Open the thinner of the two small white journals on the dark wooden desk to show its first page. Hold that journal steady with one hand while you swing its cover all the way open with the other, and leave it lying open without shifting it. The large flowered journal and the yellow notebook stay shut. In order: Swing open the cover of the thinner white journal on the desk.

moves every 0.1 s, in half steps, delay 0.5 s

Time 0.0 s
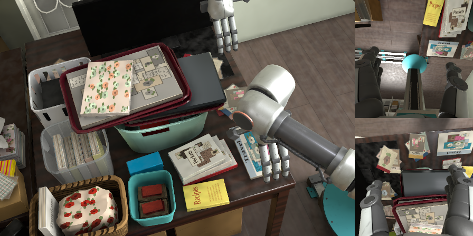C553 R509738502500600500527500404126t500425645i523574647m500574647r477574647e566693562 L530731388500600500473500596126t500576645i523426647m500426647r477426647e588686330

hold
Rt500507503i500496502m500496502r500496502
Rt500532510i500481507m500481507r500481507
Rt500566508i500458510m500458510r500458510
Rt500591493i500447507m500447507r500447507
Rt500591475i500452502m500452502r500452502
Ri500470499m500470499r500470499
Rt500535479
Rt500522486m500483498
Rt500519485 Li500502500
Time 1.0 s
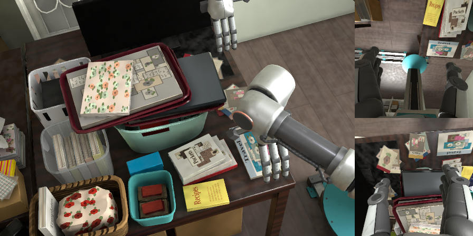C553 R509738502500600500527500404089t500450654i523556653m500556653r477556653e566693562 L530731388500600500473500596126t500576645i523426647m500426647r477426647e588686330

Rt500516487m500479498 Li500504500
Rt500518485m500480498 Li500518505
Rt500517485 Li500518505
Rt500518484m500481499 Li500518504
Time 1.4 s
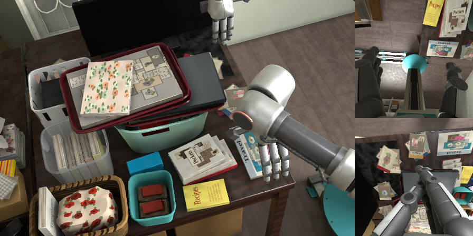C553 R509738502500600500527500404000t500520643i523511656m500531658r477511656e566693562 L530731388500600500473500596126t500576645i523426647m500426647r477426647e588686330

Rt500518483 Li500519502
Rt500517483m500486499 Li500519501
Rm500482499 Li500519500
Rt500515485 Li500518499
